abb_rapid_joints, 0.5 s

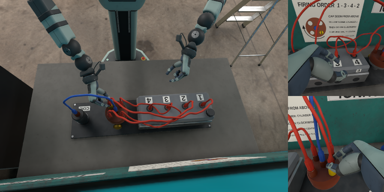R joints 119 20 28 94 -1 25 23, 655 -85 157, 35 70 -62, 90 -43 2, 3, tips 15 29 104, 14 50 106, 5 38 52, -9 36 46. L joints 126 63 45 112 17 7 -11, 563 199 212, 20 -73 -65, -96 -26 0, 15, tips 13 -20 104, 13 -59 105, 6 -37 62, -9 -34 55. Torso joints 712. Base. Camera 896 4 829, -37 10 -92, 9 99 7
T_ROB_R: MoveAbsJ [118.8,20.2,27.7,94.2,-1.1,24.9,23.2], vmax, fine, tool0;
T_ROB_R: g_MoveTo 2.8;
T_ROB_R: Set_thumb [14.7,28.7,104.1];
T_ROB_R: Set_index [14.3,49.6,106.1];
T_ROB_R: Set_middle [5.5,38.4,52.3];
T_ROB_R: Set_ring [-8.8,36.5,46.5];
T_ROB_L: MoveAbsJ [125.8,63.0,45.1,112.0,16.6,6.8,-11.3], vmax, fine, tool0;
T_ROB_L: g_MoveTo 15.1;
T_ROB_L: Set_thumb [13.0,-20.1,104.3];
T_ROB_L: Set_index [12.6,-58.6,105.3];
T_ROB_L: Set_middle [5.6,-37.0,62.1];
T_ROB_L: Set_ring [-8.8,-33.9,55.2];
Set_torso [712.0];
Set_base [0.0,0.0,0.0];

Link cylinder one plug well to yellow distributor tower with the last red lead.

T_ROB_R: MoveAbsJ [120.1,20.2,28.0,94.6,0.6,23.2,24.1], vmax, fine, tool0;
T_ROB_R: g_MoveTo 0.0;
T_ROB_R: Set_thumb [17.8,61.3,87.2];
T_ROB_R: Set_index [20.6,15.4,85.0];
T_ROB_R: Set_middle [5.5,38.5,52.3];
T_ROB_R: Set_ring [-8.7,36.3,46.6];
T_ROB_L: MoveAbsJ [126.2,63.4,45.1,112.6,17.0,7.1,-11.3], vmax, fine, tool0;
T_ROB_L: g_MoveTo 14.8;
T_ROB_L: Set_thumb [13.2,-20.2,104.4];
T_ROB_L: Set_index [12.6,-58.7,105.1];
T_ROB_L: Set_middle [5.6,-37.1,62.2];
T_ROB_L: Set_ring [-8.8,-33.4,54.7];
